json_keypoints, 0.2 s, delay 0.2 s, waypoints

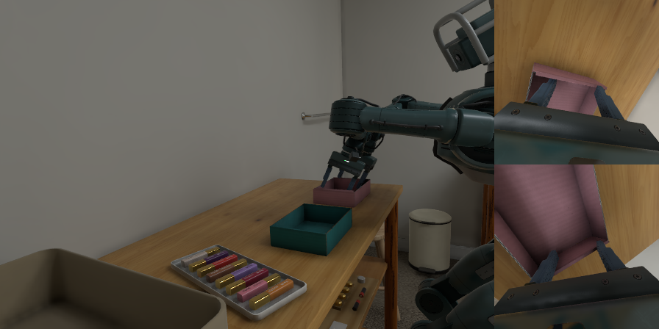R 452 -149 829, 43 -4 -90, 89 -17 43, 73. L 458 37 835, 39 16 -91, 91 7 40, 72. Base. Camera 151 1135 1113, 50 -85 -15, -86 -50 -7
{"right": {"points": [400.3, -144.4, 936.9, 410.3, -141.0, 808.7, 493.0, -157.2, 848.5]}, "left": {"points": [411.5, 18.2, 944.3, 500.1, 40.4, 853.8, 415.8, 33.6, 816.7]}, "base": [0.0, 0.0, 0.000]}

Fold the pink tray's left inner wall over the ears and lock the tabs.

{"right": {"points": [403.4, -146.9, 927.6, 408.5, -143.8, 799.2, 492.1, -159.4, 835.4]}, "left": {"points": [412.7, 17.4, 928.9, 501.9, 41.2, 839.4, 417.3, 40.2, 802.5]}, "base": [0.2, -0.3, 0.000]}
